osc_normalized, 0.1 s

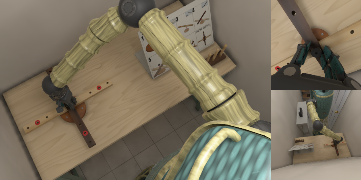R 707 121 927, 0 0 -100, 79 62 0, 43. Base. Camera 164 101 2116, 31 -22 -93, -62 -78 -2

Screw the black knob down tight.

[-0.002, -0.002, -0.002, 0.000, -0.002, 0.322, 0.22, 0.000, 0.000, 0.000]
